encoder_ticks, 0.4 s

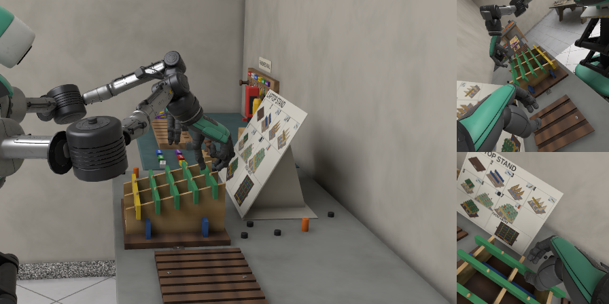R joints 108 40 -81 101 66 -73 67, 611 -62 147, 2 21 -98, 100 0 2, 21, tips 15 29 124, 24 65 125, 6 65 126, -10 40 64, -22 40 57. L joints 91 44 -49 66 104 -104 -68, 586 255 140, 0 0 -100, 9 100 0, 18, tips 15 -31 124, 23 -64 126, 6 -63 125, -10 -40 66, -22 -39 59. Torso joints 147. Base. Camera 227 -1507 531, 28 93 -23, 96 -28 3
3282,2504,1127,3196,2802,1215,2813,21,15,29,124,24,65,125,6,65,126,-10,40,64,-22,40,57,3087,2544,1486,2801,3237,869,1269,18,15,-31,124,23,-64,126,6,-63,125,-10,-40,66,-22,-39,59,147,0,0,2048

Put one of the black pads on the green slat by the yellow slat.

3244,2496,1171,3013,2977,1299,2317,22,15,29,124,24,65,125,6,66,126,-10,40,65,-21,40,59,3087,2544,1486,2801,3237,869,1269,18,15,-30,124,23,-63,125,6,-63,125,-10,-40,65,-22,-39,59,147,0,0,2048
